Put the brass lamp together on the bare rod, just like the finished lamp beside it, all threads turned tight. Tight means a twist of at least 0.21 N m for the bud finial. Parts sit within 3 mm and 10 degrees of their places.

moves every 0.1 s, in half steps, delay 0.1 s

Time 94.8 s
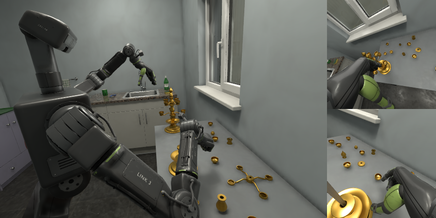C516 R543604423488590542595498530046t515505625i515588626m506543574r490540566l478539560e503589327 L472528503494599492423490437096t515512623i521394624m504394625r487393622l472396602e391518498

R578524462500538500500
R578528460500538500500
R581530457500538500500
R584532456501538498500
R584534454501538498500
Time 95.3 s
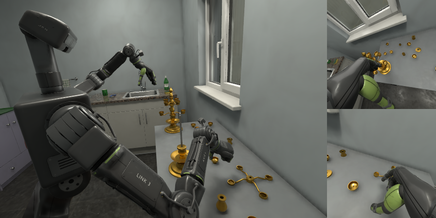C516 R563611414501590544600500499046t515505625i515588626m506543574r490540566l478539560e502590327 L472528503494599492423490437096t515512623i521394624m504394625r487393622l472396602e391518498

R582534455503538499500
R577534458503536499500e509492524
R566534465500534500500e512490529
R552532475500530500500
R534526486501526498500
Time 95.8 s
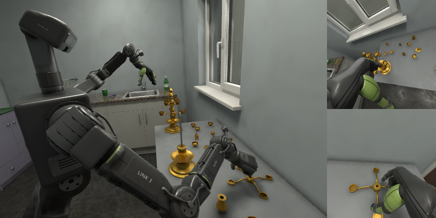C516 R585621403515589542594500466046t515505625i515588626m506543574r490540566l478539560e504589333 L472528503494599492423490437096t515512623i521394624m504394625r487393622l472396602e391518498

R519518494501520498500
R507510498501512498500
hold
hold
R499498497
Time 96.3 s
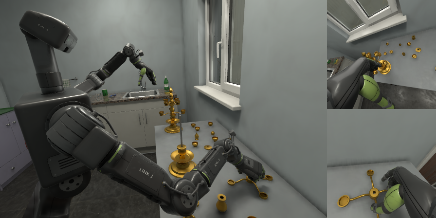C516 R591626401522589540588500452046t515505625i515588626m506543574r490540566l478539560e504589338 L472528503494599492423490437096t515512623i521394624m504394625r487393622l472396602e391518498

hold
R501506503t500504500i501496500
R506518508498500499500
R506528513i500496500
R505532512t500503500i500495500
R502528507t500503500
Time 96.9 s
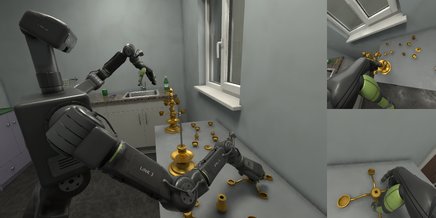C516 R592630403522589539588499452040t515508625i515585626m506543574r490540566l478539560e504588341 L472528503494599492423490437096t515512623i521394624m504394625r487393622l472396602e391518498

R499518502t500503500i500495500
R498508499t500503500i500495500
R499502497t500503500i500495500
Rt500504500i500495500
Rt500504500i500495500
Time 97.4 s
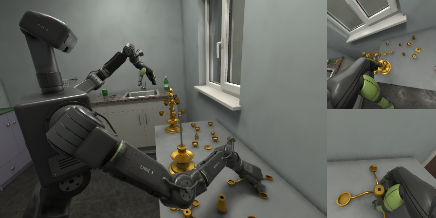C516 R593635404522589539588499452031t515513625i515576626m506543574r490540566l478539560e503588344 L472528503494599492423490437096t515512623i521394624m504394625r487393622l472396602e391518498

Rt500504500i500495500
Rt500504500i500495500
Rt500505500i500495500
Rt500505500i500494500
Rt500505500i500494500
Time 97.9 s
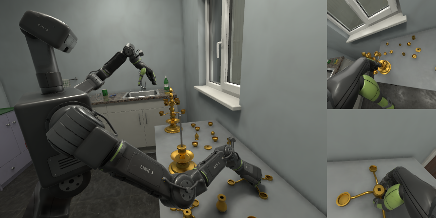C516 R593635404522589539588499452021t515520625i515568626m506543574r490540566l478539560e503588344 L472528503494599492423490437096t515512623i521394624m504394625r487393622l472396602e391518498

Rt500505500i500499500
Rt500505500
Rt500506499i501491498
Rt501514496i502481494m500500497r500501498l501501498
Rt502523493i504473490r500500497
Rt502526492i504472490m500500497r500500497l501500497
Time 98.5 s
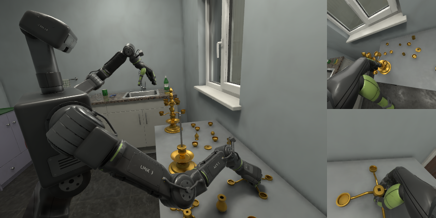C516 R593635404522589539588499452015t515524624i515565625m507543573r490540564l479539559e503588344 L472528503494599492423490437096t515512623i521394624m504394625r487393622l472396602e391518498

Rt501519495i503481494m500500497r500500497l501500497
Rt501512497i502488497m500500497r500500497
Rm500500497r500500497l500500498
Rm500500497r500501497l500500498
Rm500500497l500500498
hold
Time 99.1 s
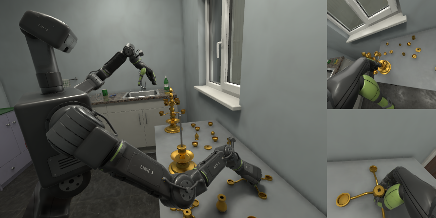C516 R593635404522589539588499452016t515523624i515565626m507543568r490540559l479540554e503588344 L472528503494599492423490437096t515512623i521394624m504394625r487393622l472396602e391518498

Rm500500497r500501498l500501498
hold
R497498501
Rm500501499r499501499l500501499
hold
hold
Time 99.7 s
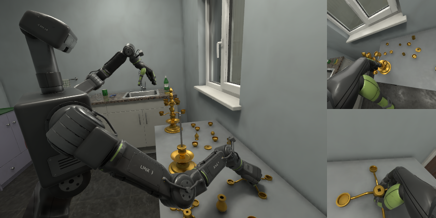C516 R593635404522589539588499452016t515523624i515565626m507544563r490542556l478541551e503588344 L472528503494599492423490437096t515512623i521394624m504394625r487393622l472396602e391518498

R499494497
R499490497
R499486497
R500482500t502515497i502485496m500501500r500501500
R500478500t502518495i503482494
R498476499501498498500t502520495i503480493
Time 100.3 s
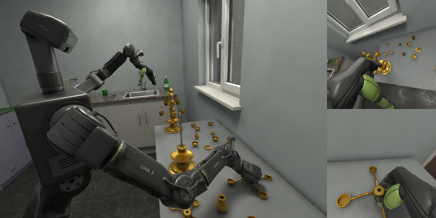C516 R593633404522589539588499452017t515523624i515565626m507545563r490543556l478541551e503588344 L472529503494599492423490437096t515512623i521394624m504394625r487393622l472396602e391518498

R496466499500494500500t503523494i504477492
R492456498500488500500t503525493i505475491
R487444502502480501500t503526492i505474490
R475440505500474500500e512490464
R461432508500468500500t504526492
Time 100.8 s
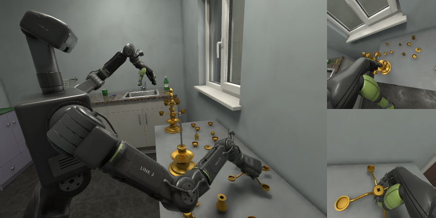C516 R591624404519589541592499460016t514524624i522564626m507545563r490543556l478541551e504588339 L472528503494599492423490437096t515512623i521394624m504394625r487393622l472396602e391518498

R450428511501464503500t508526492
R443426513501462503500t510526492i495474489
R439426514502462501500
R434428514500460500500t511526492i498474489
R433426512499460502500t506526491i504476490
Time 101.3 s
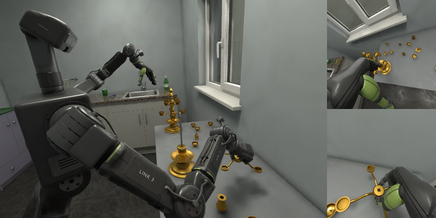C516 R578606408505589545600499491016t516524624i516564626m507545563r490543556l478541551e506585328 L472528503494599492423490437096t515512623i521394624m504394625r487393622l472396602e391518498

R434422510501462503500t501526492
R434418508501462503500
R436416509501460503500i500474489e523468488
R437414511502460501500e525464495
R438412517502462501500
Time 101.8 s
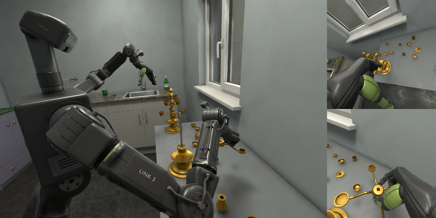C516 R560586411488589543596500527016t517524624i518564626m507545563r490543556l478541551e510579322 L472528503494599492423490437096t515512623i521394624m504394625r487393622l472396602e391518498

R438410524499462502500i505476491
R437412532499460502500
R436414536499460502500
R436416540502462501500i499474489
R440420543502462501500
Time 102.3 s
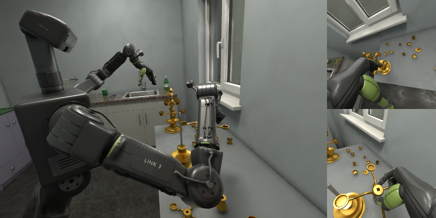C516 R540562419472590534578500563016t517524624i521564626m507545563r490543556l478541551e518568332 L472529503494599492423490437096t515512623i521394624m504394625r487393622l472396602e391517498

R442432542499462502500
R447442540499464502500i504476491
R458460533502468501500
R467478525502474501500
R479492514502480501500
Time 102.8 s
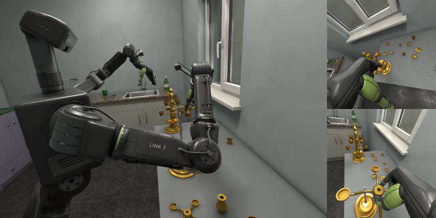C516 R527548429463590524556501583016t519524624i515564626m507545563r490543556l478541551e521561345 L472529503494599492423490437096t515512623i521394624m504394625r487393622l472396602e391517498

R487500506502486501500
R493500502500492500500
Rt500526492
hold
hold
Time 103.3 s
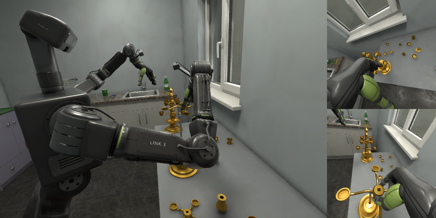C516 R524548431460590520546501589016t518524624i515564626m507545563r490543556l478541551e520560348 L472528503494599492423490437096t515512623i521394624m504394625r487393622l472396602e391517498

R493498502503496499500
R487498508503492497500i505475490
R482500515504490495500
R479502518504488493500
R479506518504488493500
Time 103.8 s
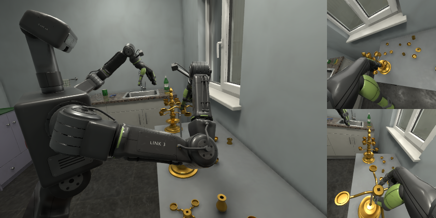C516 R522549433461590520541498591016t516524624i520564626m507545563r490543556l478541551e520561349 L472528503494599492423490437096t515512623i521394624m504394625r487393622l472396602e391517498

R483508513504490495500
R490506505
R496506499501498498500t506526492i499474489
R499510496
R499516496t506526492i494474489
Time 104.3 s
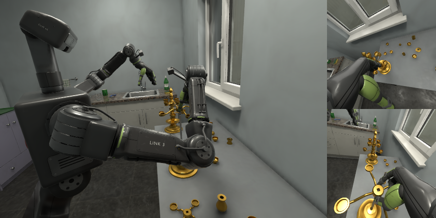C516 R519552437464591519535494594015t515524624i526563626m507545563r490543556l478541551e519563351 L472529503494599492423490437096t515512623i521394624m504394625r487393622l472396602e391517498

R499518497t511526491i488474487
R501524498t513526491
R503530497t513525492
R504536495t505523492i501473489
Rt499525492i504476491
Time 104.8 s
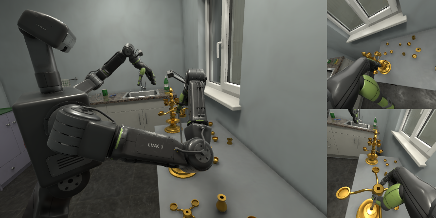C516 R519555437464591520535493594015t524525624i516564625m507545563r490543556l478541551e518565350 L471528503494599492423490437096t515512623i521394624m504394625r487393622l472396602e391517498

hold
R494498498
Rt498525492i502475490
hold
hold
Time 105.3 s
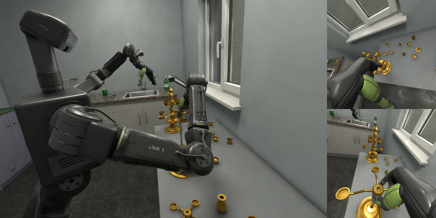C516 R519559436464591519535494594016t522524624i517565625m507545563r490543556l478541551e517567348 L472528503494599492423490437096t515512623i521394624m504394625r487393622l472396602e391517498

R501504496509500505500
R502516494516498507500
R501522496
R499518497503500503500
R499528497t499526492
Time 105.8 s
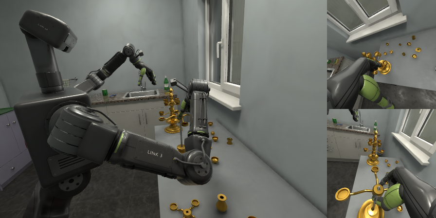C516 R519562436461589525534489593016t521524624i517564625m507545563r490543556l478541551e515572345 L472528503494599492423490437096t515512623i521394624m504394625r487393622l472396602e391517498

R499542497
R499554497
R499562497
R499568497
R499568497
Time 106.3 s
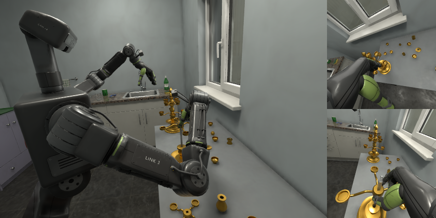C516 R519574436460588525534489593016t520524624i517564625m507545563r490543556l478541551e512578342 L472528503494599492423490437096t515512623i521394624m504394625r487393622l472396602e391517498

R499566497
R499562497
R499552497t499526492
R499546497
R499538497
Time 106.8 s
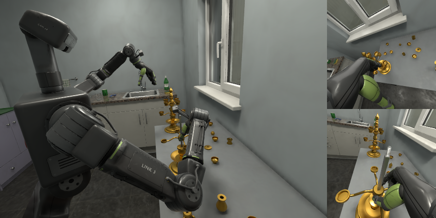C516 R519592436460588525535489593016t520524624i517564625m507545563r490543556l478541551e507585337 L472529503494599492423490437096t515512623i521394624m504394625r487393622l472396602e391517498

R499532497
R499524497
R499514497
R499504497
hold
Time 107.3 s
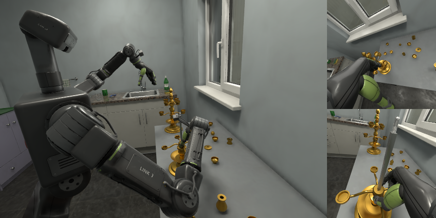C516 R519600436460588525535490593016t519524624i517565626m507545563r490543556l478541551e504588336 L472529503494599492423490437096t515512623i521394624m504394625r487393622l472396602e391517498

hold
R501498498
hold
R499500497t499519495i501480493
Rt500507499i500493498
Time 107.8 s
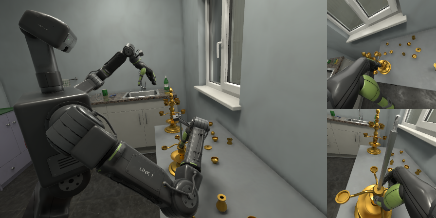C516 R519600436460588525535490593016t519524624i517565626m507545563r490543556l478541551e504588336 L472528503494599492423490437096t515512623i521394624m504394625r487393622l472396602e391517498

Rt500499500i501501500
Rt500497500i501503500
Rt500495500i501505500
Rt498484500i500518500m500499505r500498503l500500503
Rt497484500i499518500m500499506r500499503l500499503
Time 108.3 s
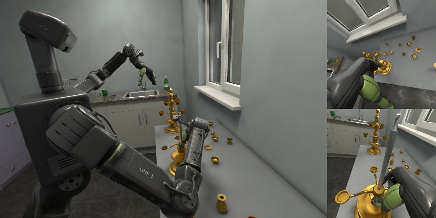C516 R519601436460588525535489593024t519519624i517570626m507545563r490543556l478541551e504588336 L472529503494599492423490437096t515512623i521394624m504394625r487393622l472396602e391517498

Rt497491500i498512500m499500506r500498506l501498506
Rt498499500m499500506r500500504
Ri499500500m500499505r500500504l500500503
R501496498r500500502l500500502
R504486495r500500502
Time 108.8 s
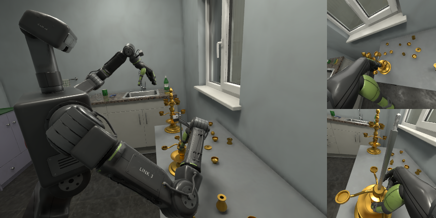C516 R519601436460588525535489593042t516508624i515586626m506544573r490541563l478540558e504588336 L472528503494599492423490437096t515512623i521394624m504394625r487393622l472396602e391517498

R509472490501500498500
R518462483r500499501l501500501
R526460471498500499500r500499501
R537468451
R545480433498500499500r500500501
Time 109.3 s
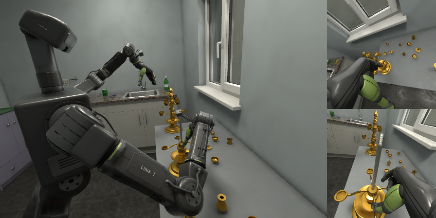C516 R525592430461589524535490593041t516508625i515585626m507543574r490540566l479539559e508584333 L472529503494599492423490437096t515512623i521394624m504394625r487393622l472396602e391517498

R549498419496500499500
R550514411
R550526411496500499500
R547530412
R546534412497498497500
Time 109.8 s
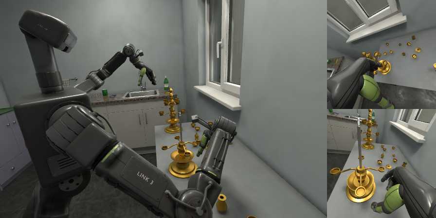C516 R538596409462590522535492593041t516508625i515585626m507543574r490540566l479539560e508581320 L472528503494599492423490437096t515512623i521394624m504394625r487393622l472396602e391517498

R546538412
R545538414496500499500
R544540416496500499500
R546540416494500498500
R546538416494500498500
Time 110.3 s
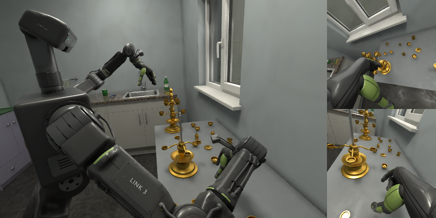C516 R551607386464591519534494594041t516508625i515585626m507543574r490540566l479539560e506579307 L472528503494599492423490437096t515512623i521394624m504394625r487393622l472396602e391517498

R546538416495500496500
R546538416495500496500
R548536417495500496500
R547532421
R540530429496500499500
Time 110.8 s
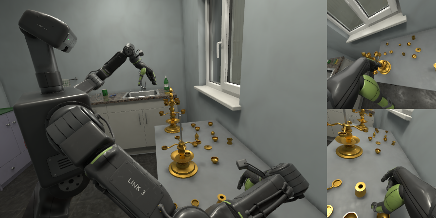C516 R565618363466593515534497594041t516508625i515585626m507543574r490540566l479539560e506576303 L472528503494599492423490437096t515512623i521394624m504394625r487393622l472396602e391517498

R532526439494500498500
R523522455495500496500
R516516470
R507508485497498497500
hold
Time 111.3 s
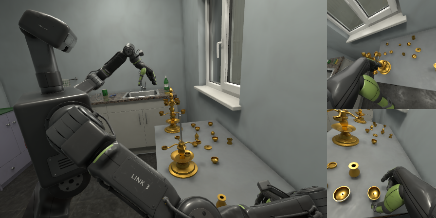C516 R572625350467594512534499594041t516508625i515585626m507543574r490540566l479539560e510573306 L472528502494599492423490437096t515512623i521394624m504394625r487393622l472396602e391517498

R498496499498500499500
hold
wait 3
R496498501
R495498503
hold
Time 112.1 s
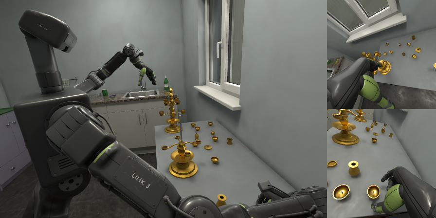C516 R572625350468594511534500594041t516508625i515585626m507543574r490540566l479539560e510573306 L472528503494599492423490437096t515512623i521394624m504394625r487393622l472396602e391517498

hold
hold
R491508503501500498500t500504500i500497500
R484522505501500496500
R482528505t499504500i500496500
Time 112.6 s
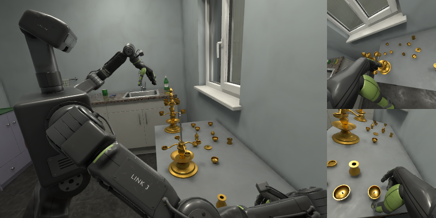C516 R571626351468594511534500594039t516510625i515584626m507543574r490540566l479539560e509574306 L472528503494599492423490437096t515512623i521394624m504394625r487393622l472396602e391517498

R486528504501500498500t499504500i500496500
R491520503i500496500
R496512501501500498500t500503500i500495500
R497504501t500503500i500495500
Rt500504500i500494500
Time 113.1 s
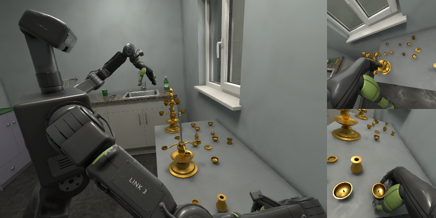C516 R569632351470595512534499594030t515515625i515577626m507543574r490540566l479539560e507577305 L472528503494599492423490437096t515512623i521394624m504394625r487393622l472396602e391517498

Rt500504500i500494500
Rt500504500i500493500
Rt501500500i500498500
Rt501505499i501494498r500500499l500500499
R498498499t501511498i501490497m500500497r500500497l500500497
